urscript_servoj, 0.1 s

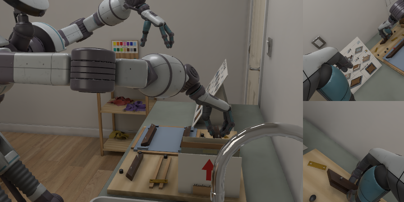R joints 123 20 -105 87 54 -61 75, 867 74 88, 6 1 -100, 99 11 6, 17, tips 21 39 153, 30 76 155, 5 76 154. L joints 83 95 -27 119 98 -75 14, 553 475 371, 0 0 -100, -97 25 0, 119, tips 21 14 152, 30 -130 154, 6 -130 154. Torso joints 418. Base. Camera 855 -1153 574, -19 94 -29, 98 19 -2
servoj([2.1448, 0.3468, -1.8347, 1.5265, 0.9492, -1.0570, 1.3175]) # right
rq_move(218) # right
set_thumb([0.021, 0.039, 0.153]) # right
set_index([0.030, 0.076, 0.155]) # right
set_middle([0.005, 0.076, 0.154]) # right
servoj([1.4433, 1.6640, -0.4755, 2.0799, 1.7053, -1.3159, 0.2360]) # left
rq_move(0) # left
set_thumb([0.021, 0.014, 0.152]) # left
set_index([0.030, -0.130, 0.154]) # left
set_middle([0.006, -0.130, 0.154]) # left
set_torso([0.418])
set_base([0.000, 0.000, 0.0000])

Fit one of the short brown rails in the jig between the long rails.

servoj([2.1607, 0.3733, -1.8234, 1.5825, 1.0049, -0.9758, 1.1638]) # right
rq_move(251) # right
set_thumb([0.022, 0.052, 0.150]) # right
set_index([0.030, 0.066, 0.152]) # right
set_middle([0.006, 0.073, 0.153]) # right
servoj([1.4420, 1.6631, -0.4764, 2.0803, 1.7032, -1.3156, 0.2366]) # left
set_base([0.000, 0.000, -0.0001])
